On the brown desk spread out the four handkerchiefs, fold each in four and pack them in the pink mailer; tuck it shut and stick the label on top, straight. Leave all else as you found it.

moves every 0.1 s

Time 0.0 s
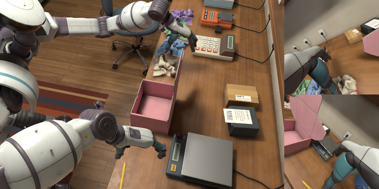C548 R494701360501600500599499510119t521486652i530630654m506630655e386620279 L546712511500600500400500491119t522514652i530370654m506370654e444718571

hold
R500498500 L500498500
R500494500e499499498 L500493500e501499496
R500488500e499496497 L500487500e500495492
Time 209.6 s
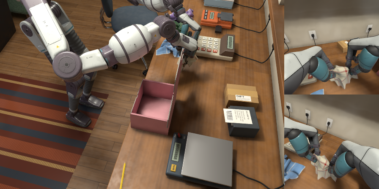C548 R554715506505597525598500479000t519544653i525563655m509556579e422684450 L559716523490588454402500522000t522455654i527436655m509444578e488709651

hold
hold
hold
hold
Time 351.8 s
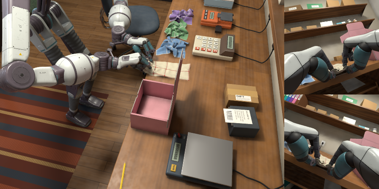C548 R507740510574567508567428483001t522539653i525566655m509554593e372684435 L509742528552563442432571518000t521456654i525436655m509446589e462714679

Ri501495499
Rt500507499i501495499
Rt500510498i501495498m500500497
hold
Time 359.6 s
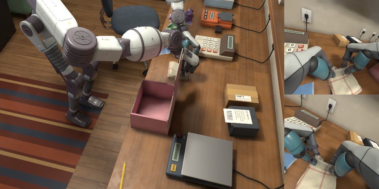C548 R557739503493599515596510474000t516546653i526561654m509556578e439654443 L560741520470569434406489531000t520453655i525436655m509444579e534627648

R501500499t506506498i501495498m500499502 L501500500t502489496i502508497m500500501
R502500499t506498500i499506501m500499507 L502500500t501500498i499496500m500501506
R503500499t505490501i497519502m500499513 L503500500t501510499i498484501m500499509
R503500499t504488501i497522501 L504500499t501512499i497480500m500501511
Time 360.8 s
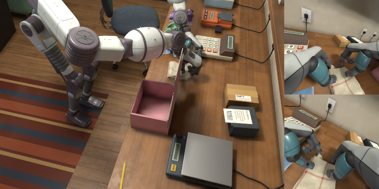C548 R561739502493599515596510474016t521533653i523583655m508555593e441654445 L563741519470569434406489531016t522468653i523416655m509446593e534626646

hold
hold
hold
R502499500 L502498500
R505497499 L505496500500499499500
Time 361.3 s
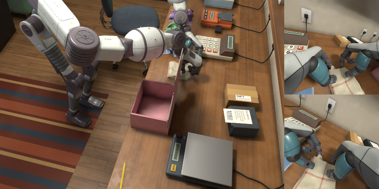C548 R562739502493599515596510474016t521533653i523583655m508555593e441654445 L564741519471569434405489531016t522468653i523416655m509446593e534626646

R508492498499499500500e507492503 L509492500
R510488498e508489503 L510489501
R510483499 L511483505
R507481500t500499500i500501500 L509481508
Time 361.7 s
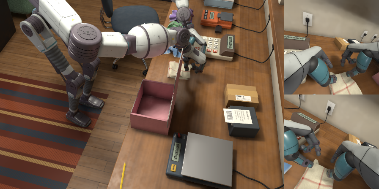C548 R565733501493599514596510475016t521533653i523583655m508555593e444651446 L568735520472569434405490530016t522468653i523416655m509446593e534622647

R505477501t500496500i499504500 L507478510500500499500
R502477502499500499500t500495500i499505500 L504478511499501498500
R497479505497500497500 L503478513498502497500
R492480508496500495500e496490492 L502480515497503496500
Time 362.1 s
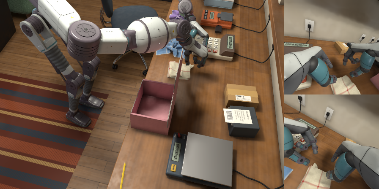C548 R565724502496599511597507475023t521528653i522588655m508555593e444647445 L570726525473569433405494532016t522468653i523416655m509446593e533616653

R488482509496500495500 L501482514496503495500
R488485509497500496500 L499486513497502496500
R491489507498500498500 L499489509497502497500
R494493504498500499500 L499493506
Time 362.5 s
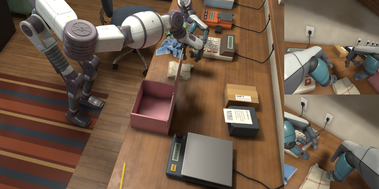C548 R561718506502600507597500475023t521528653i522588655m508555593e441644442 L570720530475567431406500535016t522468653i523416655m509446593e531618664

R497498502
hold
hold
hold
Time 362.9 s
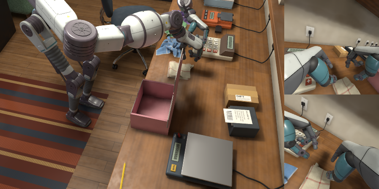C548 R561718506502600506597500475023t521527653i522588655m508555593e441644441 L570720530474567431406500535016t522468653i523416655m509446593e530619665

R499500501t500502500i500498500 L500498501500501499500t500502500i500499500
R498501501 L500497502501503497500t500505500i499495500
R495502502501500501500 L500496503502505495500t500507500i499493500
R493502502 L501494504502508493500t500506500
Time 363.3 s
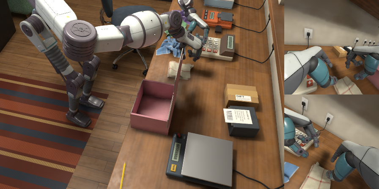C548 R559718507501600507597501475021t521529653i522587655m508555593e441645441 L570719531474570433408505540024t521473653i522411655m509446593e530618667

R492503502500500501500 L501493505502510491500
R491504503500500501500 L501493506503511490500
R490505504501500502500 L500493506503511490500
R490505504501500502500 L500494506503511490500
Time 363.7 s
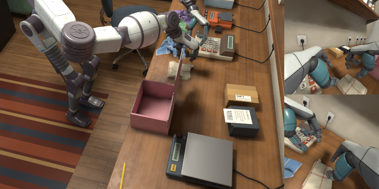C548 R555720508499600508597503475021t521529653i522587655m508555593e439646440 L570716534475576440417515554027t521475653i522409655m509446593e528620671

R490506503e497499498 L499496507503512490500
R490506503500500502500 L499496506503512490500
R489505503 L499498506503512490500
R488507503501500502500 L498499506504512491500
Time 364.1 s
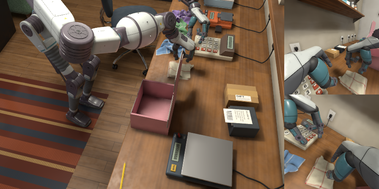C548 R551722509497600508597505475021t521529653i522587655m508555593e438646440 L570715537477582448432524569027t521475653i522409655m509446593e525626677

R487507503501500503500 L496500506504512492500
R486506503501500503500 L495499506504513492500
R485507504501500503500 L493502507504513493500
R485508504501500503500 L492501507504513493500
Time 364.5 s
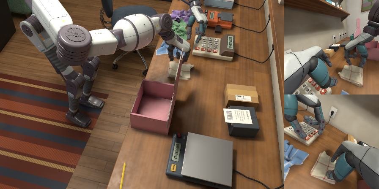C548 R545725511493599509596509475021t521529653i522587655m508555593e436647438 L568716540478588458449526582027t521475653i522409655m509446593e523632680

R486509503 L491502506505513493500
R487510503500500503500e497501498 L490502506505513492500
R490510502501500503500e499500500 L490503505505513492500
R494510502501500503500 L491503504504513493500
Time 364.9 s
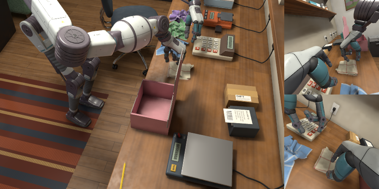C548 R540729512490599510596513475021t521529653i522587655m508555593e434648438 L564717543482593468468525591027t521475653i522409655m509446593e522634681

R497512501 L493504503504513493500
R499513501 L493506503504513493500
R500511500 L494504501504512494500
R499510499 L494505501504511495500
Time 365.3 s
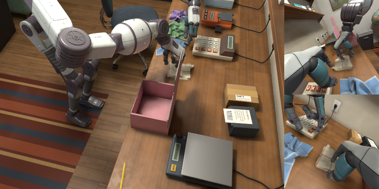C548 R539734513488599510596514475021t521529653i522587655m508555593e434651439 L561719544486596476488522597027t521475653i522409655m509446593e523635680

R499509499 L496504500503508497500
R500506500 L498502500501505498500
L500501500
hold
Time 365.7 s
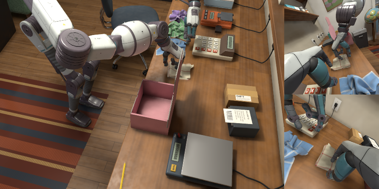C548 R539736512488599511596514475021t521529653i522587655m508555593e434652439 L560720545487597478495521598027t521475653i522409655m509446593e523636678

hold
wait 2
R500502500
R500505500
R500506500
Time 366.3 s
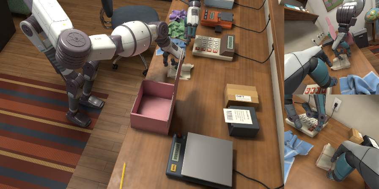C548 R539737512488599511596514475021t521529653i522587655m508555593e434653439 L560720545487597478495521598027t521475653i522409655m509446593e523636678

R500506500
R500506500
R500506500
R500506500e502500500
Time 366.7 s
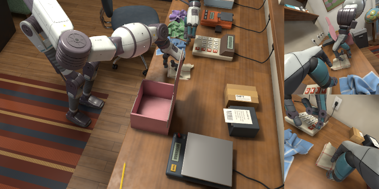C548 R539740512488599511596514475021t521529653i522587655m508555593e434654440 L560720545487597478495521598027t521475653i522409655m509446593e523636678

R500506500 Le502496499
R500505500
R499500500 Le499502500
Ri500501500
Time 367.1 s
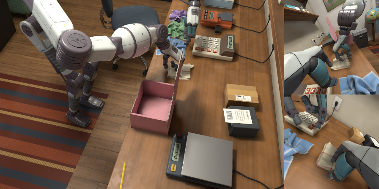C548 R539741512489599510596513475020t521529653i522586655m508555593e434654440 L560720545487597478495521598027t521475653i522409655m509446593e523636678

hold
hold
hold
hold
R498500501t500499500i500502500
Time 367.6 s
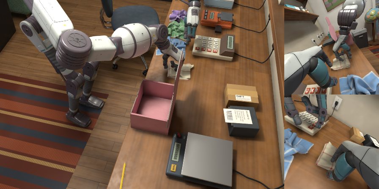C548 R539741512489599510596514475021t521529653i523587655m508555593e434654440 L560720545487597478495521598027t521475653i522409655m509446593e523636678

R496501502
R492501503
R488501503i499501500
R485501503
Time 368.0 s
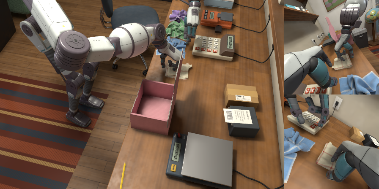C548 R535740514489599510596514475023t521529653i522589655m508555593e432654439 L560720545487597478495521598027t521475653i522409655m509446593e523636679

R483501504t500499500i499501500
R482501505t500498500i499502500
R482501505
R483501504
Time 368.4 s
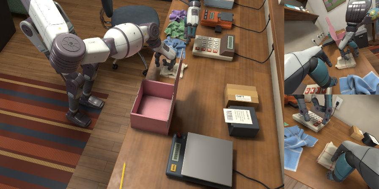C548 R528740516489599510596513475025t521527653i522591655m508555593e428656437 L560720545487597478495521598027t521475653i522409655m509446593e523636678

R482501504500500500500t500499500e492500495
R482501505500499499500t500497500i499502499e492500495
R482501505e492501495
R482501504499500499500
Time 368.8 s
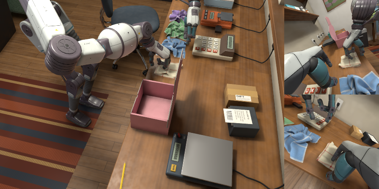C548 R521741518491599510596512475029t521525653i522593654m508555593e425656435 L560720545487597478495521598027t521475653i522409655m509446593e523637679

R482501504
R484501504500500499500
R486501504500500498500
R490500503
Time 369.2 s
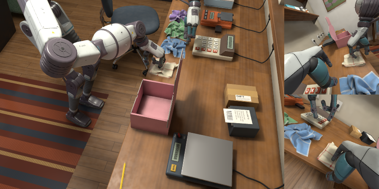C548 R514741519493599509596509475029t521524653i522593654m508555593e420658433 L560720545487597478495521598027t521475653i522409655m509446593e523637679

R494501502i500499500
hold
R499501500
Ri500499501
R500500500
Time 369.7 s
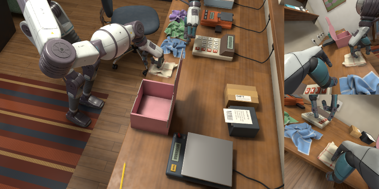C548 R513741519493599509596509475029t521524653i522593655m508555593e419658433 L560720545487597478495521598027t521475653i522409655m509446593e523637679

Rt501499500
R498501501
R496501501t500499500
R493502502500500499500e498500499
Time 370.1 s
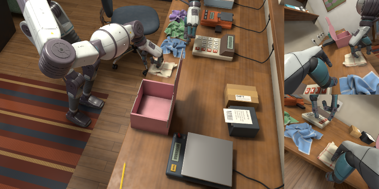C548 R512741520494599509596509475030t521523653i522593655m508554593e419658433 L560720545487597478495521598027t521475653i522409655m509446593e523637679

R490502503499500498500
R485502504499500497500i500500499
R482503504499500495500
R486503503498500492500
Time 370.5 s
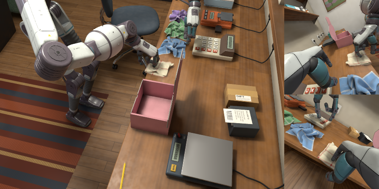C548 R507742521500600507597502475030t521523653i522593654m508555593e415660432 L560720545487597478495521598027t521475653i522409655m509446593e523637679

R491503502497500490500
R495504501497500488500e488511501
R498505500497500487500
R500504501496500486500
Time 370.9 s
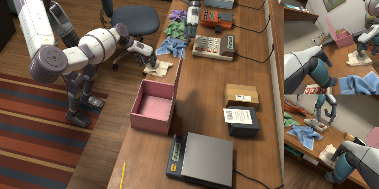C548 R506743521517598503595484475030t521523653i522593654m508555593e409665432 L560720545487597478495521598027t521475653i522409655m509446593e523637679

R499505501496500486500
R500505501497500486500
R500505500497500485500e487516504
R500505500496500485500
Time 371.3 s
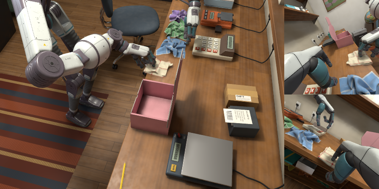C548 R507745521537593497590463476030t521523653i522593654m508555593e404672433 L560720545487597478495521598027t521475653i522409655m509446593e523637679

R500506500496500486500
R500506500496500486500
R501506500496500485500
R501507500497499485500e491515508
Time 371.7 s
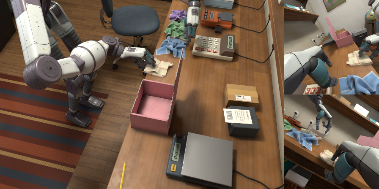C548 R508746521555583492580444479030t521523653i522593654m508555593e399680436 L560720545487597478495521598027t521475653i522409655m509446593e523637679

R501507500497499486500e494514508
R501507500497500487500e495513508
R500507501497500489500e496513508
R501504500498500492500e498508506
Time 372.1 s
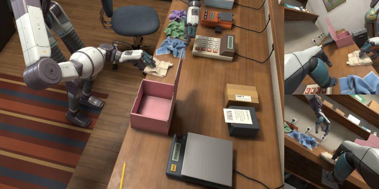C548 R509748521569572489570431482030t521523653i522593654m508555593e397685439 L560720545487597478495521598027t521475653i522409655m509446593e523636679

R500503499499500495500
hold
R500501500
Ri500500501
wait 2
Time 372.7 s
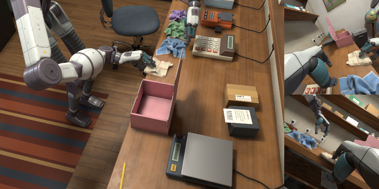C548 R509749521571570489567428482030t521523653i522594655m508555593e396686440 L560720545487597478495521598027t521475653i522409655m509446593e523637679

Ri500499500
R500500500t500504500i500495500
R500499500t500505500i500493500
R499498500t500505500i501493500
R498498501t500505500i501492500
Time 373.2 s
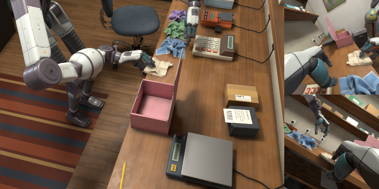C548 R509748521571570489567428482023t521528653i522589655m508554593e396686440 L560720545487597478495521598027t521475653i522409655m509446593e523636679

R497498501t500504500i501492500
R497498500t500504500i501492500
R498498500t500504500i501491499
R499498500t500505500i501490499
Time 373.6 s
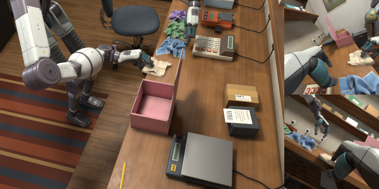C548 R508747521571570489567428482015t522533654i523582656m508554593e395686440 L560720545487597478495521598027t521475653i522409655m509446593e523637679

R499497501t500505500i501491499
R498496501500500500500t500505500i500497499
R498495500t500505500
R500493499t500505500
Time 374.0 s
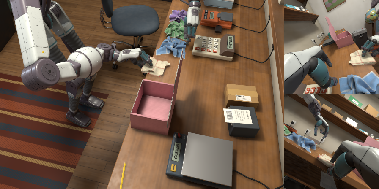C548 R507745521571570488567428482006t522539654i523578655m508555593e395685439 L560720545487597478495521598027t521475653i522409655m509446593e523637679

R501492500t500505500
R501492500t500505499
R501492500t500505499e503496497
R502491500t500504500e504495497
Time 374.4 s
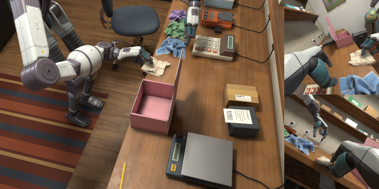C548 R507742521571570489567428482001t522545653i523578655m508555593e395684438 L560720545487597478495521598027t521475653i522409655m509446593e523637679

R502492500
R503492499t499503500
R502494499t499504500
Rt500504500
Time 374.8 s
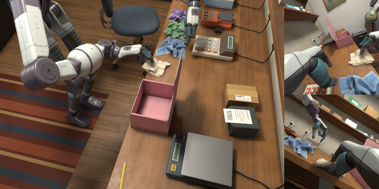C548 R508739521571570489567428482000t521549653i523578655m508555593e396683437 L560720545487597478495521598027t521475653i522409655m509446593e523637679

Rt500504500
Rt500504500
Rt500504500
Rt501505498i501494499m500500498
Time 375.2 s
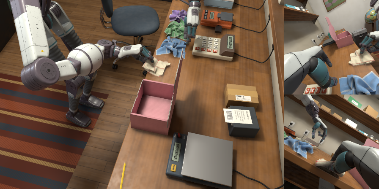C548 R508739521571570489567428482000t522554653i523578655m508555593e396683437 L560720545487597478495521598027t521475653i522409655m509446593e523637679

Rt501511496i502488497m500499496
Rt501514494i502485495
Rm500500496
Rm500500496
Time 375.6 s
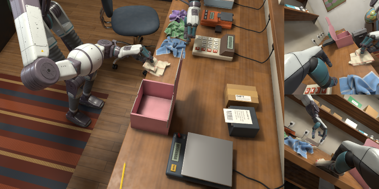C548 R508739521571570489567428482000t522555652i524575654m508554588e396683437 L560720545487597478495521598027t521475653i522409655m509446593e523637679

Rm500500496
R501497500500500501500m500500496
R503492500500500503500m500500496
R506483498501499506500m500500496e506486492
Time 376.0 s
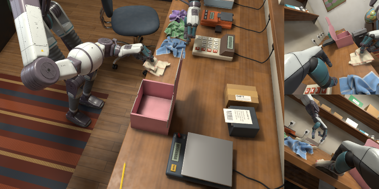C548 R509737521569572489570430482000t522555652i524575654m509554583e396682437 L560720545487597478495521598027t521475653i522409655m509446593e523637679

R510474497502499508500m500500496e509477488
R513466495503498511500m500501497e511471486
R513463494503498513500e512466485
R512462493502495514500m500501499e511460482
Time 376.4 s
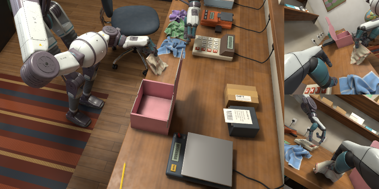C548 R513723519557582494580443482000t522555652i524575654m509555579e400671431 L560720545487597478495521598027t521475653i522409655m509446593e523637679

R512460492501492513500e509454481
R510461489500491513500e505450480
R509460486500490512500e502448482
R508463484500490512500e498447483
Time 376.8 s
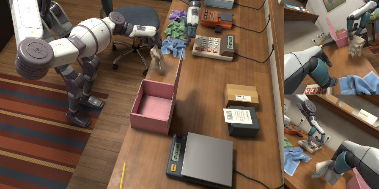C548 R517707514542591500591458494000t522555652i524575654m509556579e403651424 L560720545487597478495521598027t521475653i522409655m509446593e523637679

R507467483501490512500e497448486
R506472482500490511500
R505479481499489510500
R504483481498488508500
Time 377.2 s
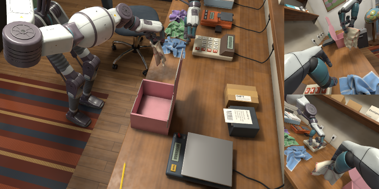C548 R518697507528596504596472510000t522555652i524575654m509556579e401631419 L560720545487597478495521598027t521475653i522409655m509446593e523637679

R504485479497487506500
R502487477497486505500
R501488476497485505500
R501489475497485505500e495460499
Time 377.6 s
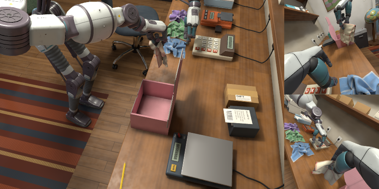C548 R518691498520598504593480531000t522555652i524575654m509556579e397617417 L560720545487597478495521598027t521475653i522409655m509446593e523637679

R501490474496486504500e497460501
R501491473496486504500e498463502
R500492472496486505500
R499495471497486505500
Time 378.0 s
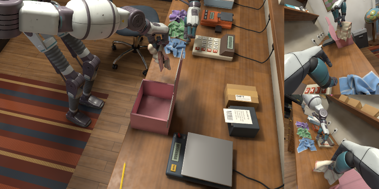C548 R518688487514599502586487550000t522555652i524575654m509556579e396602417 L560720545487597478495521598027t521475653i522409655m509446593e523637679

R499496471497486504500
R498499470497485504500
R497499470497485503500
R497500468497485502500
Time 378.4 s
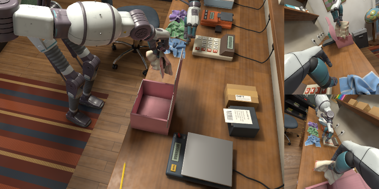C548 R517687474509600500573493568000t522555652i524575654m509556579e393604417 L560720545487597478495521598027t521475653i522409655m509446593e523637679

R497501465497485501500e495513498
R496502463497484500500e495512498
R496503462497484500500e498510499
R495504461497485501500e502509500
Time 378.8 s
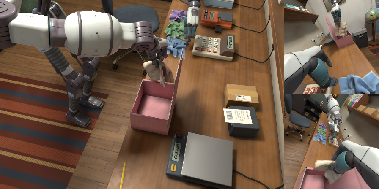C548 R515688458510600498556496583000t522555652i524575654m509556579e391610416 L560720545487597478495521598027t521475653i522409655m509446593e523637679

R496502462497485500500e502507500
R495505464497485500500e506506501
R495506465497485501500
R496508468498487501500
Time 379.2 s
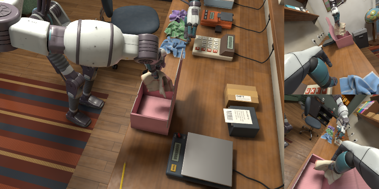C548 R513689443511599497537499593000t522555652i524575654m509556579e392612416 L561719544487597478495521598027t521475653i522409655m509446593e523636678

R495516472498490501500
R496521476498493500500
R496524480499495500500e507509501
R497522486499496501500
